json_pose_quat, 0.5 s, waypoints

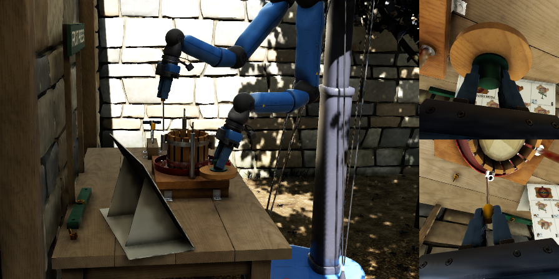R 606 122 356, 21 13 -97, -53 85 0, 16. L 417 409 162, 38 10 -92, -26 97 0, 33. Base. Camera 626 2206 642, -10 -97 -21, -100 9 2
{"right": {"position": [0.606, 0.122, 0.356], "rotation": [0.120, -0.272, 0.954, 0.035], "gripper": 0.016}, "left": {"position": [0.417, 0.409, 0.162], "rotation": [0.198, -0.126, 0.972, 0.027], "gripper": 0.033}, "base": [0.000, 0.000, 0.000]}

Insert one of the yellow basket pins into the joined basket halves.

{"right": {"position": [0.605, 0.131, 0.358], "rotation": [0.123, -0.280, 0.951, 0.041], "gripper": 0.000}, "left": {"position": [0.416, 0.408, 0.163], "rotation": [0.199, -0.126, 0.971, 0.028], "gripper": 0.000}}
